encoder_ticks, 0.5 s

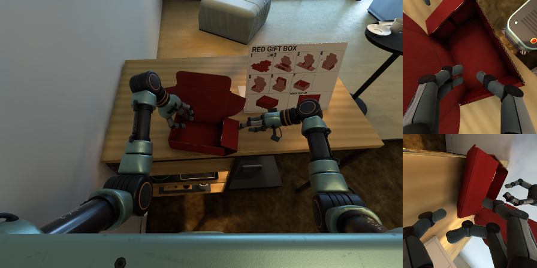R joints 19 17 76 69 -87 -100, 555 -178 912, 17 79 -59, -20 62 76, 36, tips 0 -50 134, 12 30 146, -12 -22 98. L joints 27 -10 82 17 -103 -35, 568 62 935, 7 -45 -89, -70 61 -37, 23, tips 0 21 144, 12 -20 146, -12 -20 146. Torso joints 784. Base. Head 0 57. Camera 124 -1 1532, 54 0 -84, 0 -100 0
2262,2241,2911,2833,1063,907,36,0,-50,134,12,30,146,-12,-22,98,2357,1930,2986,2245,881,1647,23,0,21,144,12,-20,146,-12,-20,146,784,0,0,2048,2047,2699

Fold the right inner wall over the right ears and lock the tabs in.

2262,2241,2911,2833,1064,907,37,0,-50,134,12,30,146,-12,-21,98,2338,1939,3029,2171,903,1195,30,0,24,145,12,-23,147,-12,-23,146,784,0,0,2048,2047,2699
